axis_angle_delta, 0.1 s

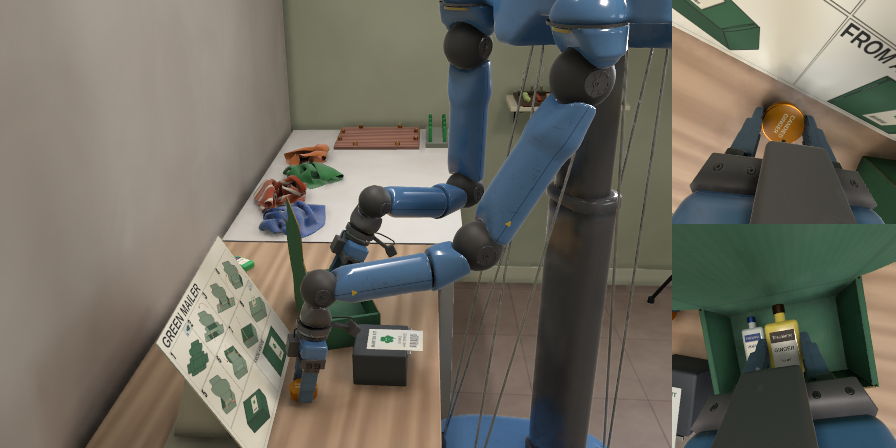R 470 -110 97, 46 -6 -89, -12 -99 0, 45. L 620 142 18, 21 -2 -98, -11 -99 0, 56. Base. Camera 881 1271 871, -27 -88 -39, -95 31 -4

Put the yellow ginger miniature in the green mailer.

right position: 0.1 0.3 -3.4; rotation: 0.83 -0.18 0.53 0.3; gripper: 4.1
left position: 0.0 -0.1 0.1; rotation: 0.03 -1.00 -0.02 0.1; gripper: 5.1
base: 0.0 0.0 0.0
